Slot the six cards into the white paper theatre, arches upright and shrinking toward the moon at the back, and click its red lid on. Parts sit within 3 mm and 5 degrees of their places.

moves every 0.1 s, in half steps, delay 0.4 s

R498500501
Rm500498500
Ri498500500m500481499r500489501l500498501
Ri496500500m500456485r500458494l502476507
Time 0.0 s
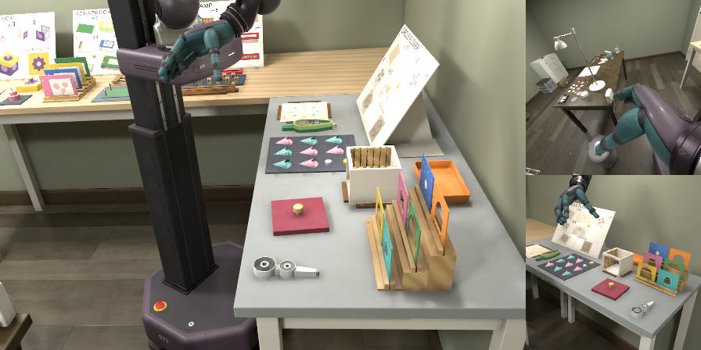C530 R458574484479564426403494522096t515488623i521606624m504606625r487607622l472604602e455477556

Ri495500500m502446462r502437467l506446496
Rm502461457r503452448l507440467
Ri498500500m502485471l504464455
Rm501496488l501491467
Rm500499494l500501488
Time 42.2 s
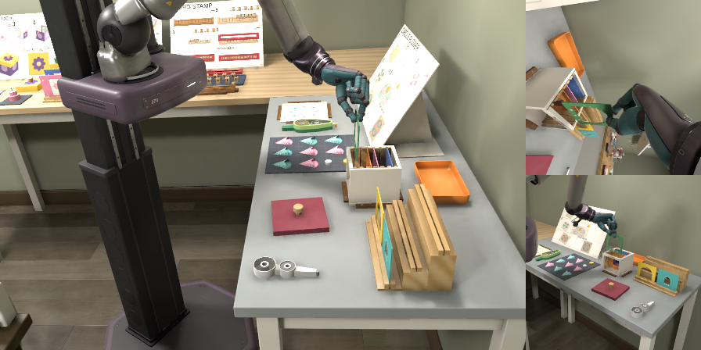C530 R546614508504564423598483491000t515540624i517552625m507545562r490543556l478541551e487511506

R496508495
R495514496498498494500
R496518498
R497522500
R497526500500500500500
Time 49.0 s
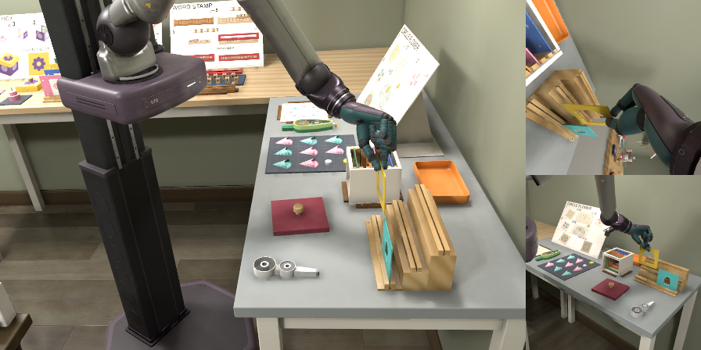C530 R551618464505570429598483489000t515538625i517550625m506544564r491541557l479541552e477509486

R494500626
R492500625
R492506607
R494514580e530524532
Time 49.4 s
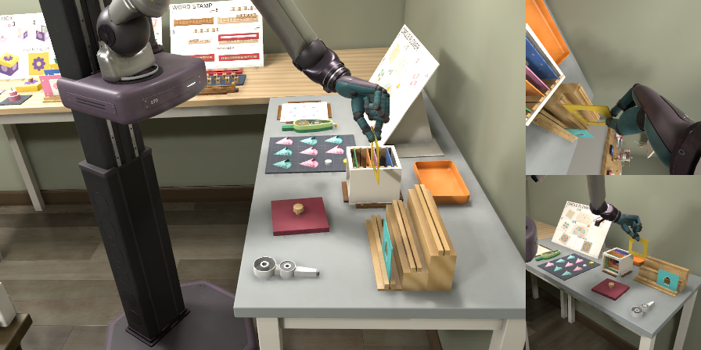C530 R551611481505570429598483490000t515538625i517550625m506545563r490542556l478541551e477504494

R494518548
hold
R498504507
hold
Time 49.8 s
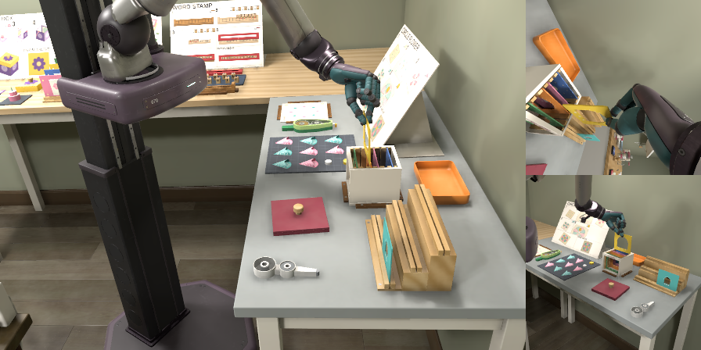C530 R550612504504570429598483489000t515538625i517550625m506545563r490542556l478542550e484506506

hold
hold
R499502498501504504500
R502508499503506508500
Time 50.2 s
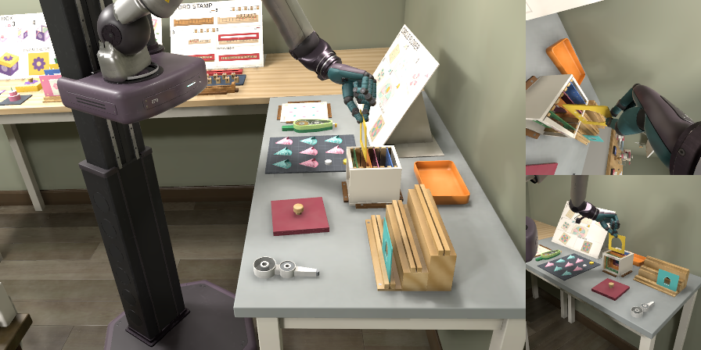C530 R550614508504570429598483489000t515538625i517550625m506545563r490542556l478542550e486508507

R502514499503506508500
R500518500
R499522498500502500500
R497522500
R497516500
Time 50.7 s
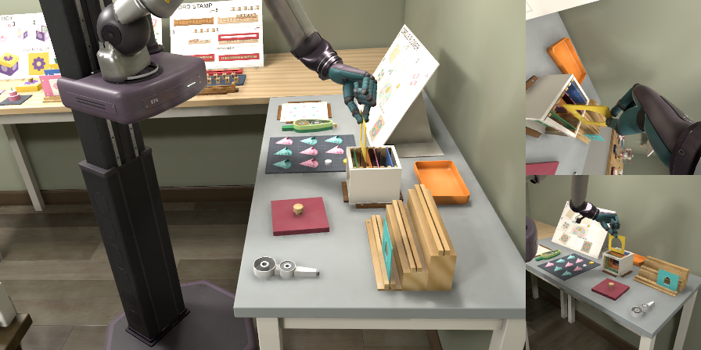C530 R550615508501571429598486487000t515538625i517550625m506545563r490542556l478542550e486509507

hold
hold
hold
R496518498
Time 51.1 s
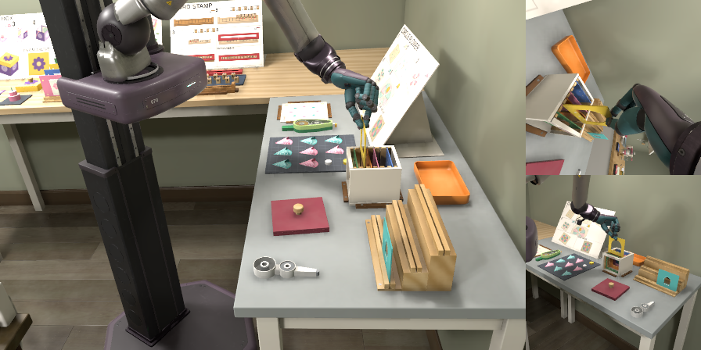C530 R550619508499571429598487486000t515538625i517550625m506545563r490542556l478542550e488512507

R496540498t503514495i501495498r500501500
R496564498499500498500
R497574500
R497574500
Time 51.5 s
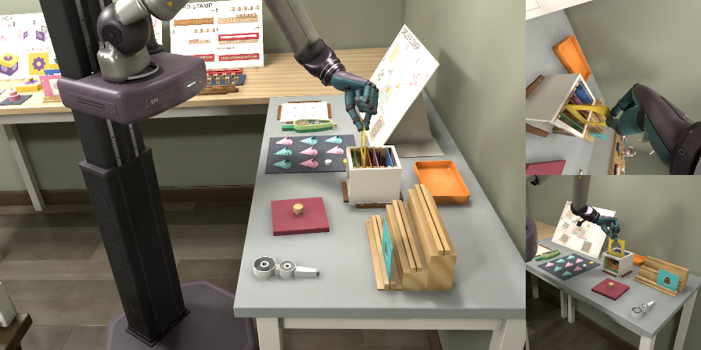C530 R550619508499571429598487486000t515538625i517550625m506545563r490542556l478542550e489513507

R497562500
R497540500
hold
hold
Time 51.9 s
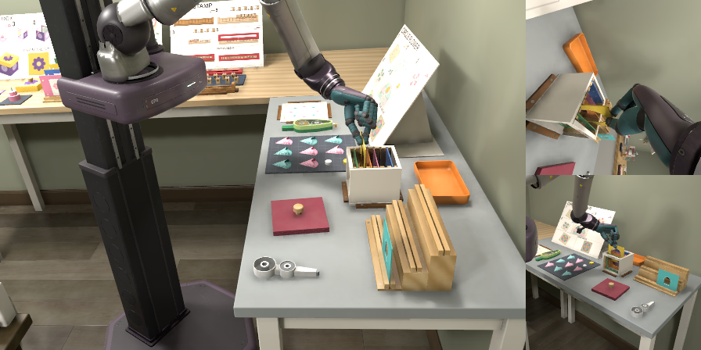C530 R550630508500570429598486486000t515538624i517550625m506545563r490543556l478542550e493519508

hold
Rt502511496i500496498
R497496500t501504499i500499500
Rt500499500i500501500
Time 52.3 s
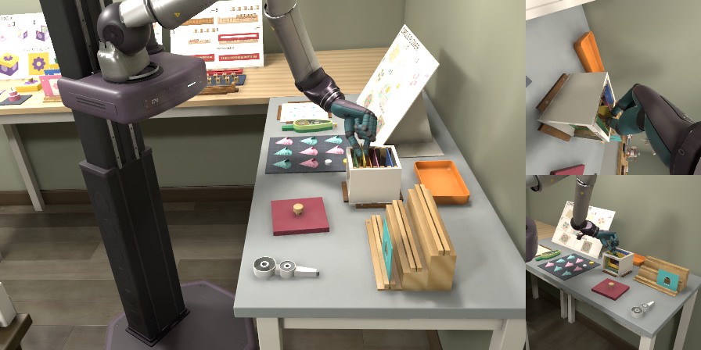C530 R550637508500570429598486486000t515538624i517550625m506545563r490543556l478542550e496526509

Rt500497500i500503501
Rt500495500i499505501
Rt500490499i498516500m500499505r500498503l500498504
Rt500493500i498513500m500499506r500497504l500499503
Rt500498500i499507499m500500505r500499505l501498505
Rm500500502r500499503l500499503
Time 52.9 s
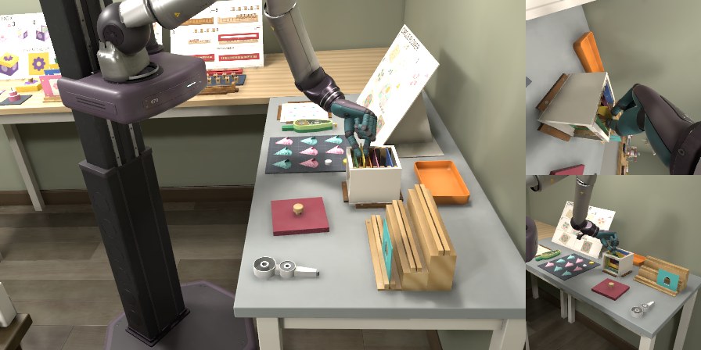C530 R550637508500570429598486486000t515536625i517551625m506545563r490543556l478542550e496526509

Rt501501500i500499500m500500502
Rt501501500m500500502r500500502l500500502
Rm500500502r500500502
Rm500500502r500500502l501500502
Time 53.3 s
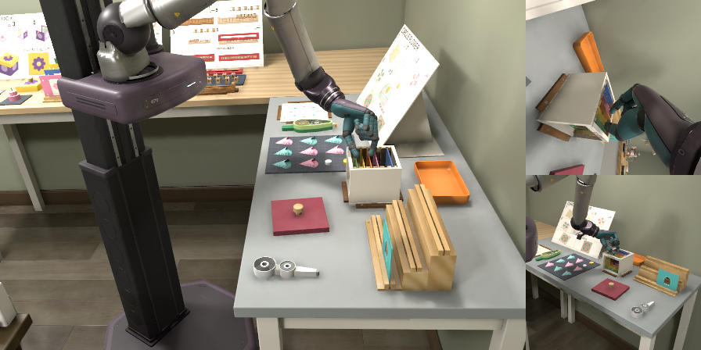C530 R550637508500570429598486486009t514530624i515563626m506544569r490541561l479540555e496526509

Rm500500502r500500502
Rm500500502r500500502l500500502
Rm500500502r500500502
Rl500500501
R498496497
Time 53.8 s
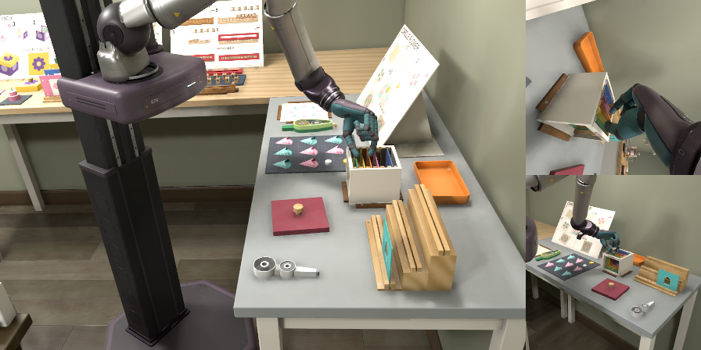C530 R550637508500570429598486486008t515531624i515563626m506544573r490540565l478539559e496526509

R497482482
R496466462t502501501
R496456430497500500500t500501500e471460456
R494456401
R494470378497498500500
R496484367
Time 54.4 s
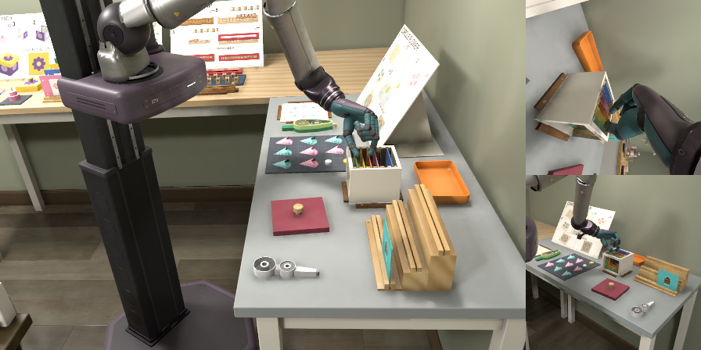C530 R550635507500570429598486486008t515531624i515562626m506544574r490540566l478539560e496525509

R493496364496498498500
R495502362496498498500
R493504364e470504435
R493504364498498497500
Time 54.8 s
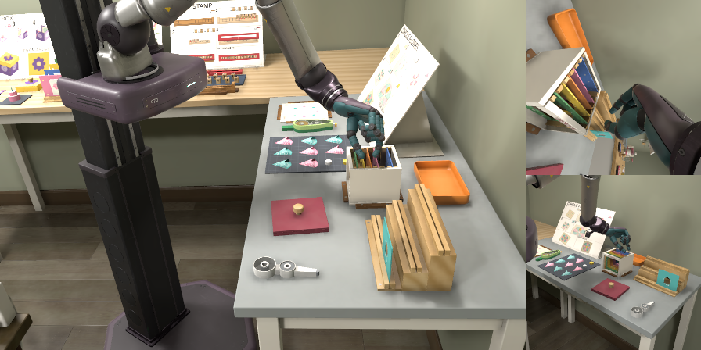C530 R550629487500569428598486487007t515532624i515562626m506544574r490540566l478539560e489518498

R493504364498498497500
R495504365496496498500
R495510375
R495516392
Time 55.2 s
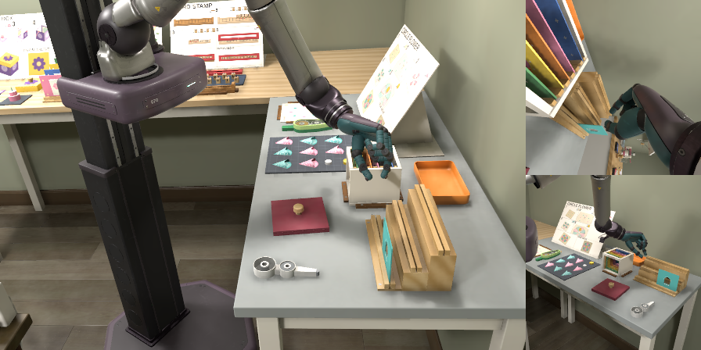C530 R550630467501568427598485488007t515532624i515562626m506544574r490540566l478539560e485517491

R495528421499498498500
R497538450e498546464
R496546475
R497546490
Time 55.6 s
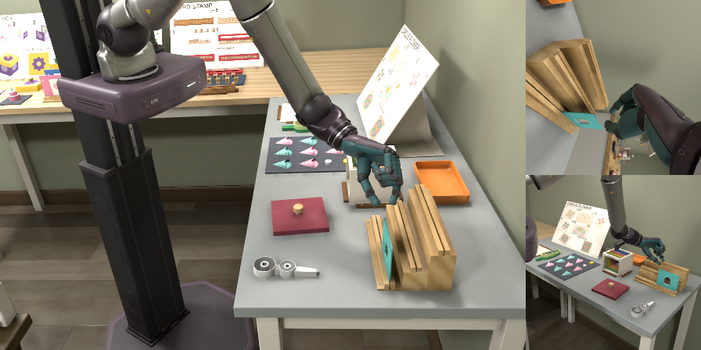C530 R549631442503567425598484490007t515532624i515562626m506544574r490540566l478539560e480520479

R498532497
hold
hold
hold
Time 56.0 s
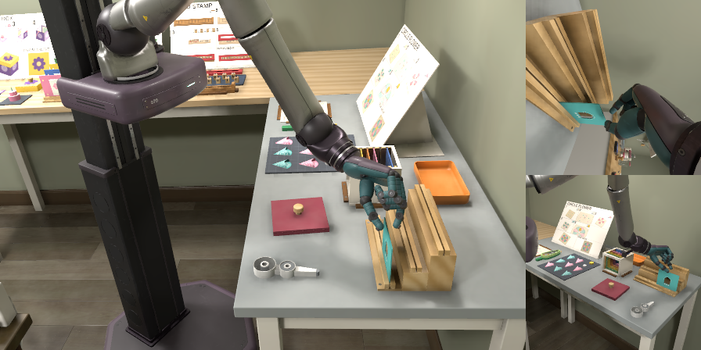C530 R549639435504566425598484490007t515532624i515562626m506544574r490540566l478539560e480527474

R499502498t500505500i501494500
R500504500
R500504500t500505500i501493500
Rt500504500i501494500
Rt500504500i501494499
